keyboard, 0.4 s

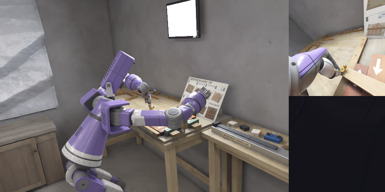R 209 602 1398, -10 100 2, -82 -9 57, 0, tips 17 38 125, 17 52 125, 7 45 64, -10 42 57. L -16 603 1735, 6 100 6, -11 7 -99, 0, tips 15 -39 124, 16 -54 126, 7 -45 64, -10 -42 58. Base. Camera 703, -3 28 96, 99 10 0

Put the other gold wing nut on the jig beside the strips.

R> d6 r1 s7 e33 L> d5 w7 i1 e33
